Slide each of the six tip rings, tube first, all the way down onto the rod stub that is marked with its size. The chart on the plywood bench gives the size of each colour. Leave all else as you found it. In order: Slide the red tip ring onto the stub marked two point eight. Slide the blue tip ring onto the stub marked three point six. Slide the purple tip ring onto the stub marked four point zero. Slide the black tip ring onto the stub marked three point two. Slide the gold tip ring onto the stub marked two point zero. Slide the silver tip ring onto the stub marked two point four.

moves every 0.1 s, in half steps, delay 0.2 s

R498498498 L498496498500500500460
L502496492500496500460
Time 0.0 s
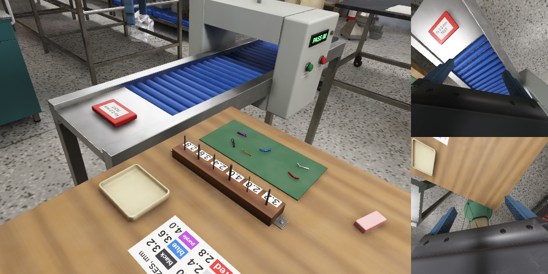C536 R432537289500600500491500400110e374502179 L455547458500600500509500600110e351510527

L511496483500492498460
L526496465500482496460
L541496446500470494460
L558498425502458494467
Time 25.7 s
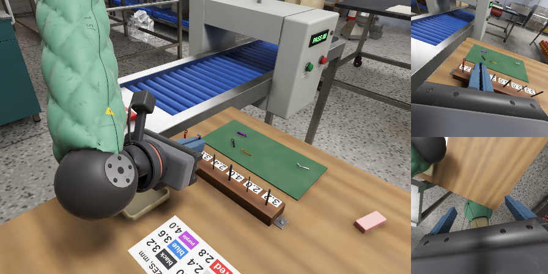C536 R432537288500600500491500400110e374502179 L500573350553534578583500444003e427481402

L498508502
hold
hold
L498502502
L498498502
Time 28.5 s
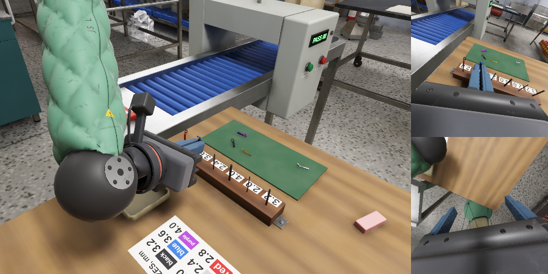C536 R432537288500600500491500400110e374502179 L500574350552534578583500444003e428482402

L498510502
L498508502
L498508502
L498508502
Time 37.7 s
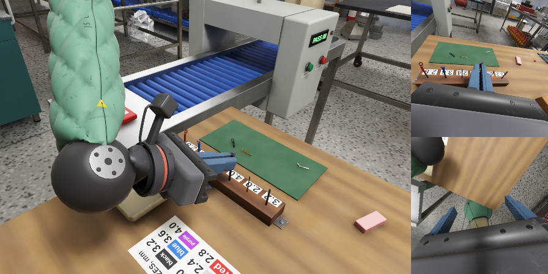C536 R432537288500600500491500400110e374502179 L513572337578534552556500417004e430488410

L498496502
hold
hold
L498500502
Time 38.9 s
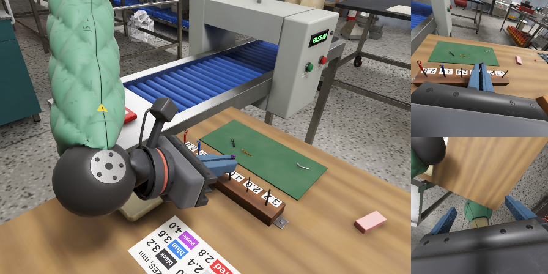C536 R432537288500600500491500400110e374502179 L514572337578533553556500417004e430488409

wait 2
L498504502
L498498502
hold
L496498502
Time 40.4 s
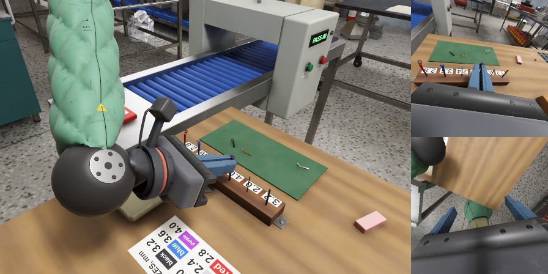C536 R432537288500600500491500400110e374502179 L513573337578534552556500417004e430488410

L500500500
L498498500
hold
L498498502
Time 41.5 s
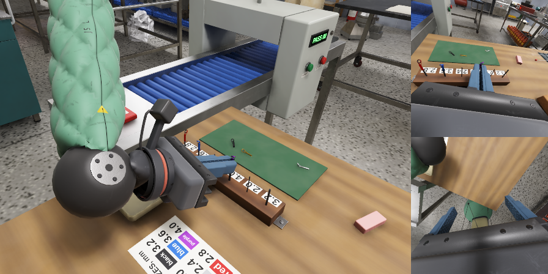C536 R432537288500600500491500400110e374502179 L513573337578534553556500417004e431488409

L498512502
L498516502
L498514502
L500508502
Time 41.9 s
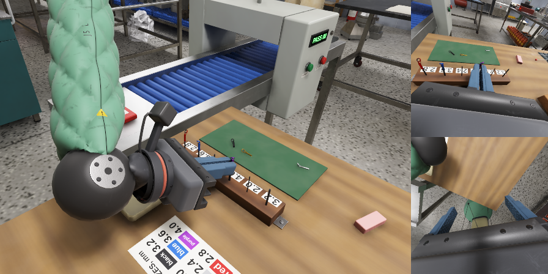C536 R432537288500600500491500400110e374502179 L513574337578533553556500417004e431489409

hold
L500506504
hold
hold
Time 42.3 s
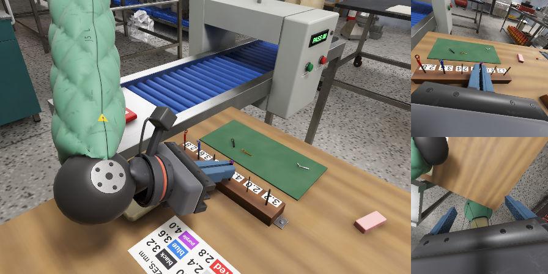C536 R432537288500600500491500400110e375502179 L513575337578533553556500417004e431490409

L500506504
L500508502
hold
L500508504
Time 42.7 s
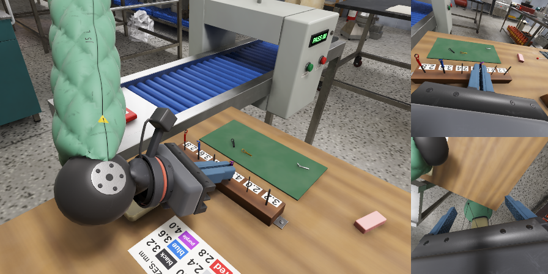C536 R432537288500600500491500400110e375502179 L513576337578533553556500417004e431490409

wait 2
L500504504
L500502504498500502512
L500500504
hold
L498494502498500502500
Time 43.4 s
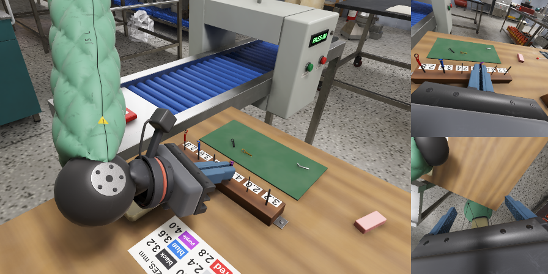C536 R432537288500600500491500400110e375502179 L513576337578533553556500417004e431490408

hold
hold
hold
hold
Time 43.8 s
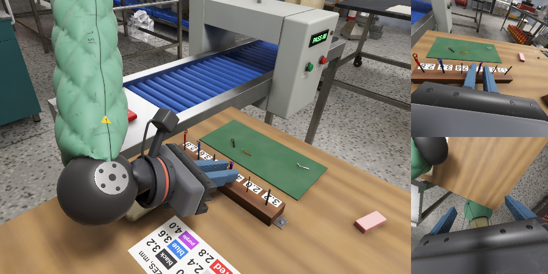C536 R432537288500600500491500400110e374502179 L513576337578534553556500417016e431490409

hold
L498498502
L496490500
L494476500
L492452502496496504500e494484498
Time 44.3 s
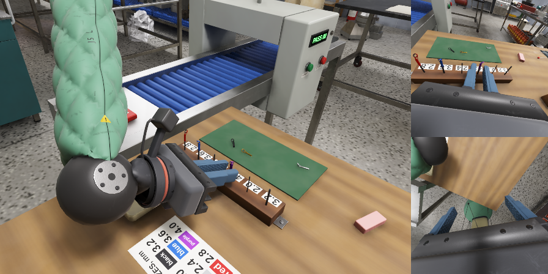C536 R432537288500600500491500400110e374502179 L513576337578534553556500417016e431490409

L492430506493492510500
L497428520479480525500
L506448542462466542500
L513470559447454555500
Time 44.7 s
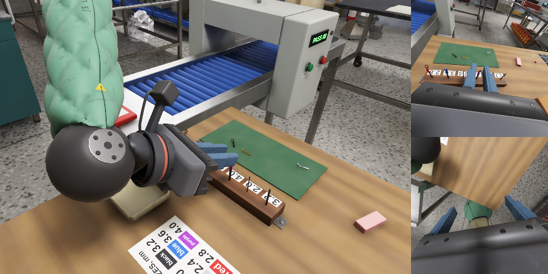C536 R432537288500600500491500400110e374502179 L512566337574540554559500419016e429485411

L513486563437450557500e514562569
L511492559433450552500e512568569
L511490557426450544500e508572578
L509494558422450538500e503582590
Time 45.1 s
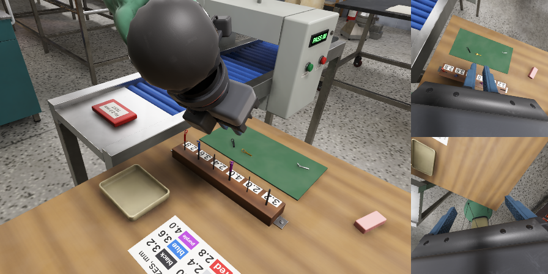C536 R432537288500600500491500400110e374502179 L515561348534581548582500443016e429490426

L509500558422450530500e493588600
L509520558423452522500e488594605
L509546554429458516500e481602603
L506568542444466509500e482600583
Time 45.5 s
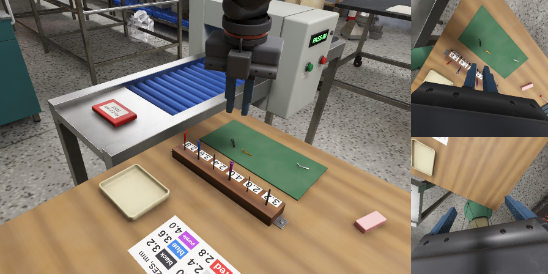C536 R432537288500600500491500400110e374502179 L517560359501600502597499476016e428504446

L503578526464478504500e489588553
L501572510480488501500e497564522
L498562504
R496498498 L498542500
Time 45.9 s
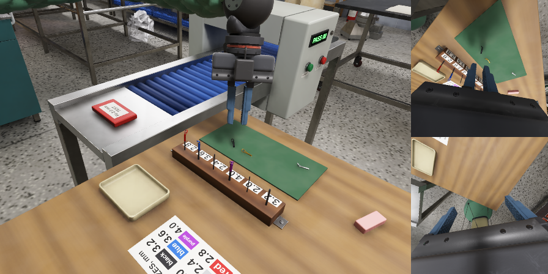C536 R432537289500600500491500400110e374502178 L519574367499595468600500496016e423521466

L498524500
L498510500
hold
hold
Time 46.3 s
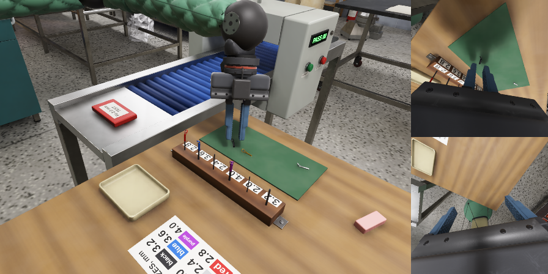C536 R432537289500600500491500400110e374502179 L519582367499594466600500498016e422527468

R500498502
hold
hold
R496496500
hold
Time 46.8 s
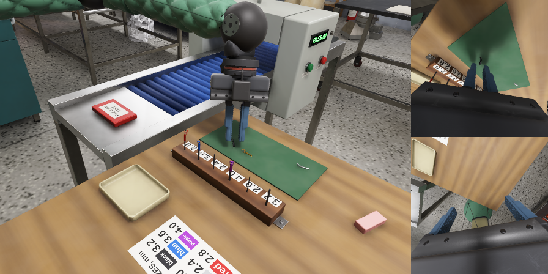C536 R432537289500600500491500400110e374503179 L519583367499594466600500497016e422527468

hold
R498498500
hold
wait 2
L498500500
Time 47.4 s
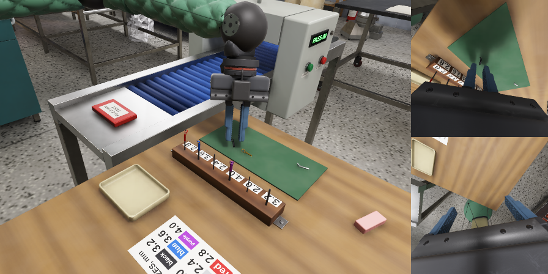C536 R432537288500600500491500400110e374503179 L519583367499594466600500498016e422527468

L498506502
L498508502498502500500
L498508502
L498506500
L496504500
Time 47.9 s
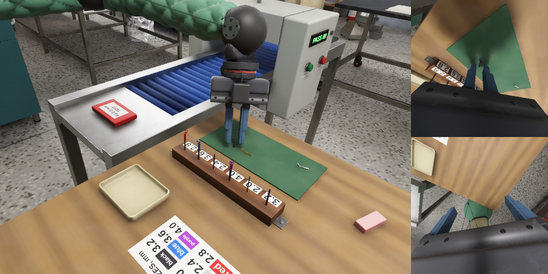C536 R432537288500600500491500400110e374503179 L519584367499594465600500497016e422528468

hold
L498498500
L498498500
L498498500500500500484
hold
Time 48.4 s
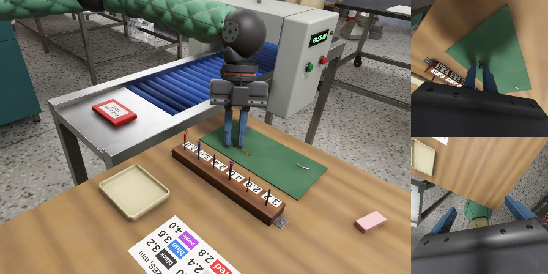C536 R432537288500600500491500400110e374503179 L519586367499594465600500497016e422529469

hold
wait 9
L498496498500500500510
L498496498500500500506
hold
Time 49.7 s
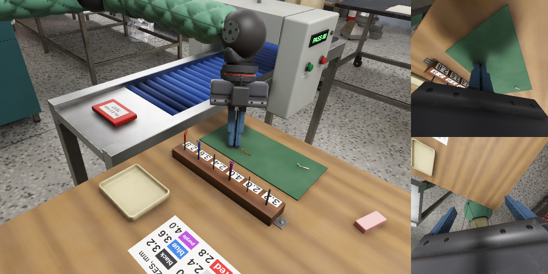C536 R432537288500600500491500400110e374503179 L519586367499594465600500497003e422529469

hold
hold
hold
hold
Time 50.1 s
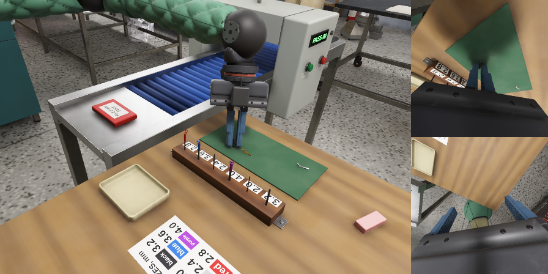C536 R432537288500600500491500400110e374503179 L519586367498594465600500497008e422529468

hold
L498498502500500498492
hold
hold
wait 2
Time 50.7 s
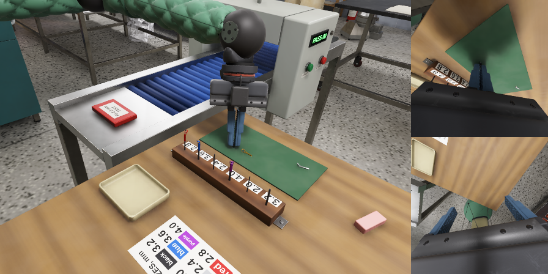C536 R432537288500600500491500400110e374503179 L519586367499594465600500497003e422529469

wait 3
L498482500
L498462500e511488481
L498426498502500500500e511470477
L498402492508504500500e514456465
L501394472528520497500e532436420
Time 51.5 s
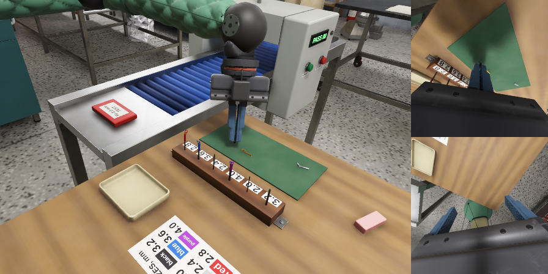C536 R432537289500600500491500400110e374503179 L519581367499594465600500497003e422528469

L503410450548536493500e543418376
L506446430565546486500e548418343
L508480423573550478500e541434338
R498496500 L508500423575554470500e532446346
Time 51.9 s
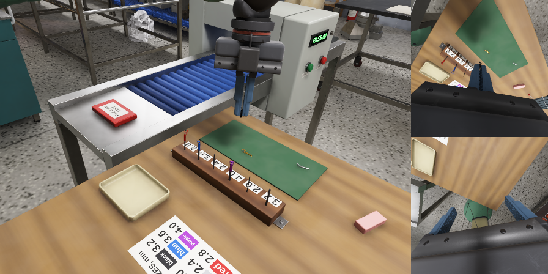C536 R432537289500600500491500400110e374502178 L520562360498599488598499480003e426514457

L510502425574558462500e520450359
L510502425570558454500e511456375
L512502427563558449500e504462392
L514506427557558443500e501470408
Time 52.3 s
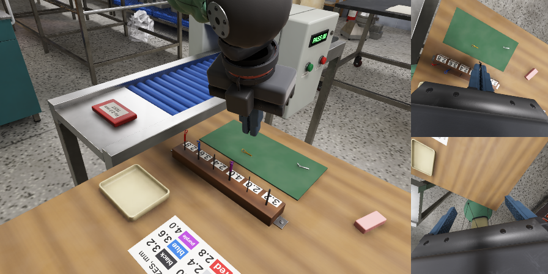C536 R432537288500600500491500400110e374502179 L522562345524591534583500444003e432499429

L514512431549554441500e500480420
L511516441537546446500
L510522453528538454500
L506526468518528467500
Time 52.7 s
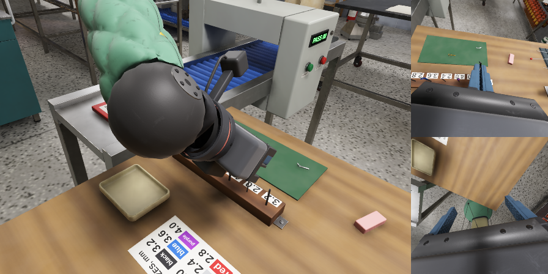C536 R432537288500600500491500400110e374502179 L525564330569556546555499417003e431490412

L503528480511518479500
L500520492
L498514498
hold
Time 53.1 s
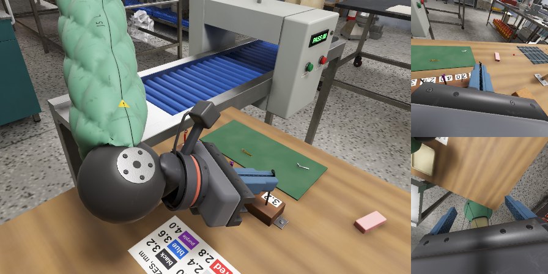C536 R432537288500600500491500400110e374502179 L527570323586535537540500408003e431490405

hold
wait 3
L498498504
L498498506
hold
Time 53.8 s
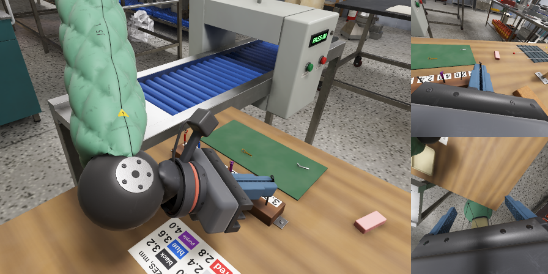C536 R432537288500600500491500400110e374502179 L527571323586535537540500408003e432492404

hold
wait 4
L498500500
L498502500
L498504500
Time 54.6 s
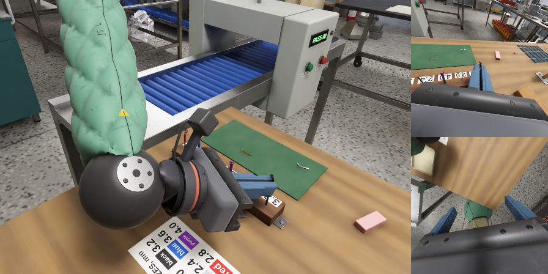C536 R432537288500600500491500400110e374502179 L527571324586535537540500408003e432492405

L498502502e510530499
L498502502e513540509
L498504504e512540507
L498506504500500500500e510534499
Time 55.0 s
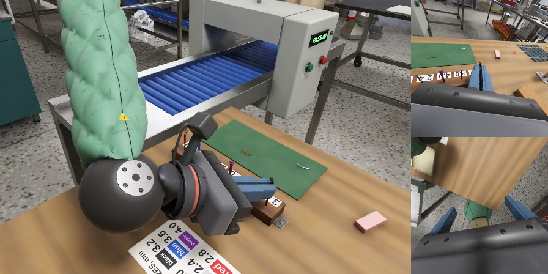C536 R432537288500600500491500400110e374502179 L527572323586534537540500408003e432493405

L498508504
hold
hold
hold
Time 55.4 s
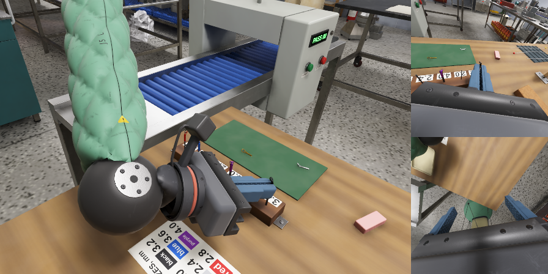C536 R432537288500600500491500400110e374503179 L527572323587533537539500408003e433497407

L498504504
L498498506
hold
L498498504
hold
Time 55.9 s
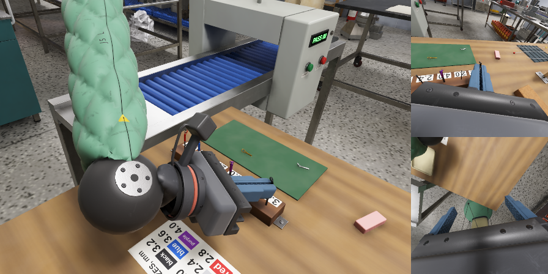C536 R432537288500600500491500400110e375503179 L527572323586534537539500408003e433497407

hold
L498500504
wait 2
L500500504
hold
L500500502
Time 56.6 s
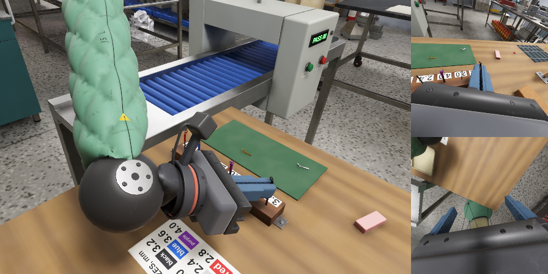C536 R432537288500600500491500400110e374502179 L527572323586534537539500408003e433496407

hold
L498500500
L496500502
hold
L498502504
L498504504
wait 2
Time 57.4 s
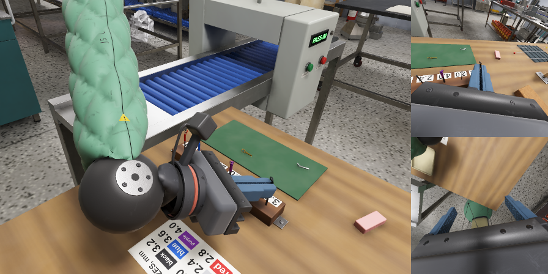C536 R432537288500600500491500400110e374503179 L527572323587534537540500408003e433497407

hold
L500500504
L500498504
hold
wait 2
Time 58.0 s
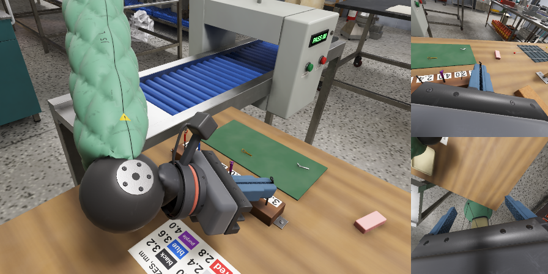C536 R432537288500600500491500400110e374503179 L527572324586534537540500408003e433497407

L500498504
hold
L500500502
hold
L498500500
L496500500
L496500502
hold
L496500504
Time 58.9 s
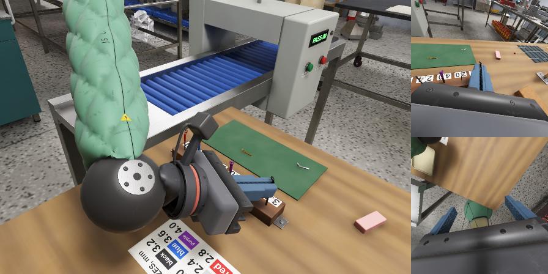C536 R432537288500600500491500400110e374503179 L527572324586534537540500408003e433497407

L498500504
hold
L500502504
L498504502
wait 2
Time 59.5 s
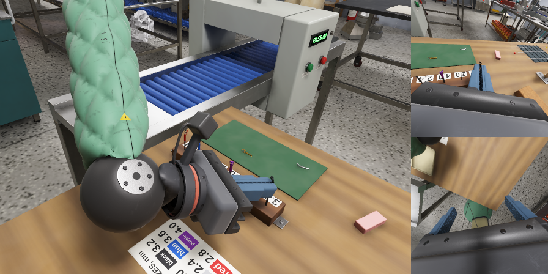C536 R432537288500600500491500400110e374503179 L527572324586534537540500408003e433497408

hold
L496500502
L496498500
hold
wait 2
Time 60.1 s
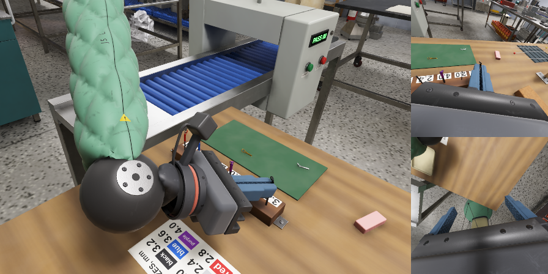C536 R432537288500600500491500400110e374503179 L527572324586534537540500408003e433497407

L496498500
hold
L494500502
hold
L496500504
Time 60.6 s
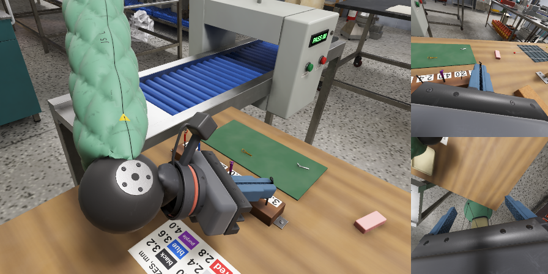C536 R432537288500600500491500400110e374503179 L527572323586534537540500408003e433497407

L500496504
hold
L500496502
hold
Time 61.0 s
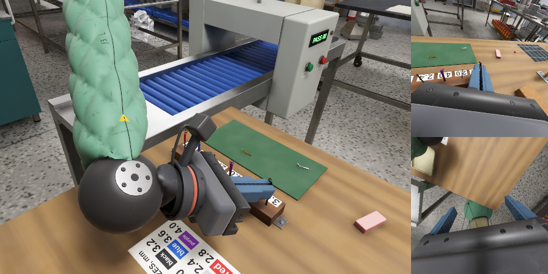C536 R432537288500600500491500400110e374503179 L527573323586534537540500408003e433497408

L500498500
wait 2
L498498502
L498500502
hold
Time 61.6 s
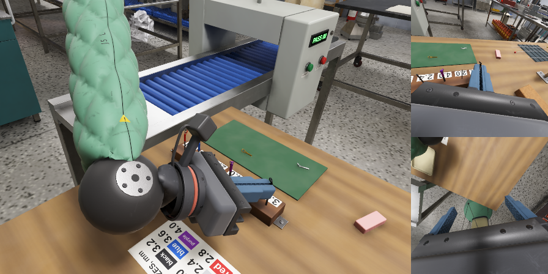C536 R432537288500600500491500400110e374502179 L527573323586534538540500408003e433497407

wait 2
L498498502
L498500502
L498504502
L498506502
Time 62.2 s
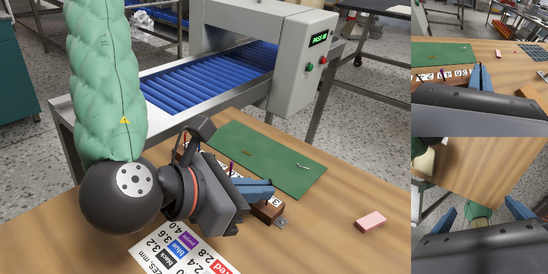C536 R432537288500600500491500400110e374503179 L527573323586534537540500408003e434497407

L498506502
L498508502
L498508502
hold
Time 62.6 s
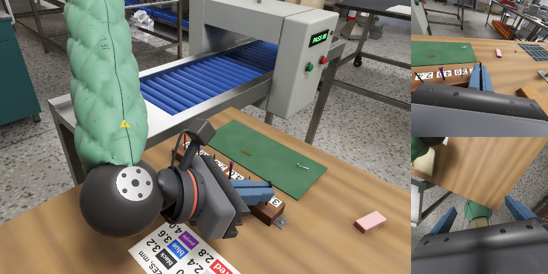C536 R432537288500600500491500400110e374503179 L527575323586534537540500408003e434498407

L498506502
hold
hold
L498504502
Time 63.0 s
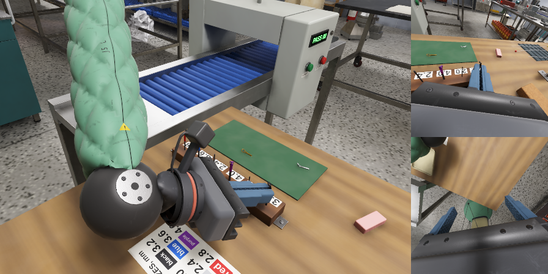C536 R432537288500600500491500400110e374503179 L527575323587533537540500408003e434499407

L498506502
L498508502
hold
hold
L498504502
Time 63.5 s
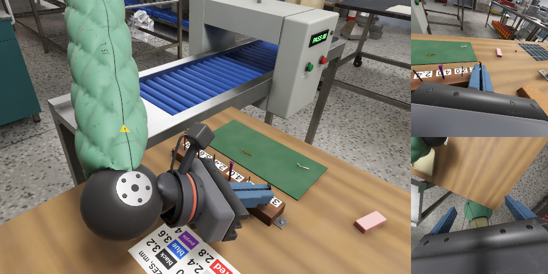C536 R432537288500600500491500400110e374503179 L527576323587533537540500408003e434499407

L498500502498500504513
hold
hold
hold
hold
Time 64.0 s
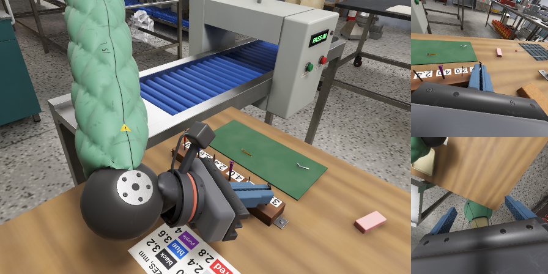C536 R432537288500600500491500400110e374503179 L527576323586534537540500408009e434499407

hold
hold
L494482500e501500488
L492464500e497488490
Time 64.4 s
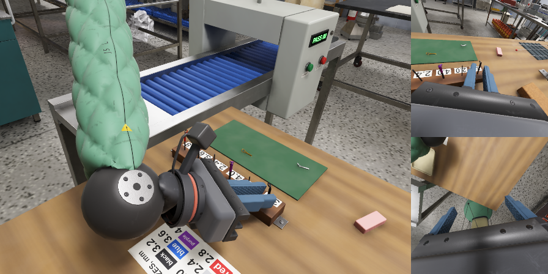C536 R432537288500600500491500400110e374502179 L527576323586535537540500408016e434499407

L490438507496488508500
L491428517489472519500
L496438532476450533500
L501462548464430544500
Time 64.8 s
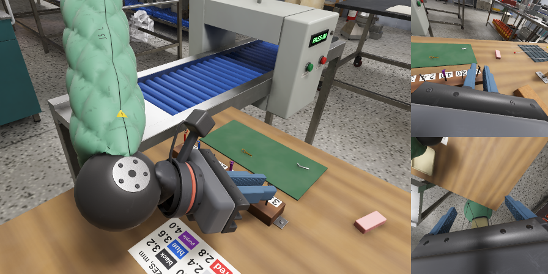C536 R432537288500600500491500400110e374502179 L526570324584537539542500409016e433495408

L503482556453418549500e517556479
L501492556444414545500e517564487
L499492556440416533500e517566509
L499492556435416523500e514566533
